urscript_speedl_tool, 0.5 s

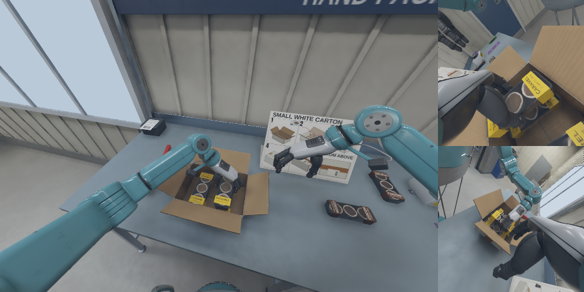R 235 367 287, 0 100 1, -97 0 25, 78, tips 15 0 124, 21 93 126, 4 94 126. L 30 511 321, 0 100 -1, -97 0 24, 52, tips 16 -12 124, 22 -78 126, 4 -79 125. Base. Head 0 42. Camera 619, 0 67 74, 100 0 0

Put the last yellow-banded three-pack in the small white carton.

speedl(in_tool([0.000, 0.000, 0.000, 0.00, 0.00, 0.00]), a=5) # right
rq_move(47) # right
set_thumb([0.000, 0.000, 0.000]) # right
set_index([0.000, 0.000, 0.000]) # right
set_middle([0.000, 0.000, 0.000]) # right
speedl(in_tool([-0.001, 0.000, 0.080, 0.00, 0.00, 0.00]), a=5) # left
rq_move(157) # left
set_thumb([0.000, 0.000, 0.000]) # left
set_index([0.000, 0.000, 0.000]) # left
set_middle([0.000, 0.000, 0.000]) # left
set_base([0.000, 0.000, 0.000])
set_head([0.00, 0.00])
